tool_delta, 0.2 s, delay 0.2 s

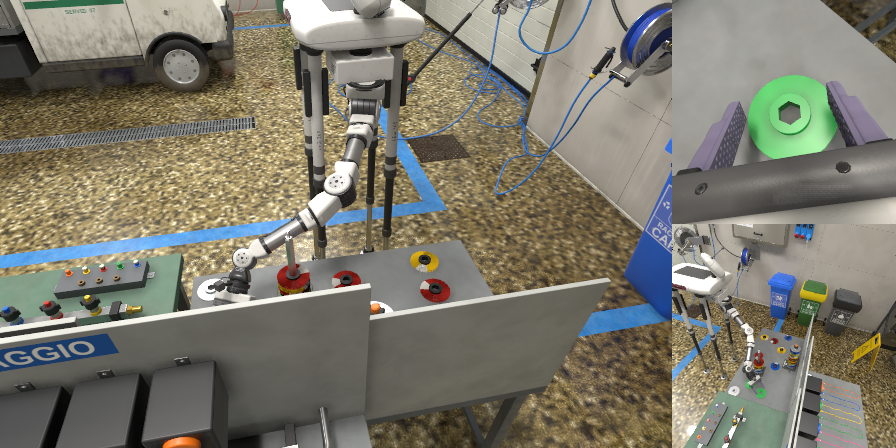R -341 1027 724, -21 62 -75, -96 0 28, 72. Base. Camera 1079, -1 65 76, 100 2 0

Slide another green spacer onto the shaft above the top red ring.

R483499523500500500488 B500500500
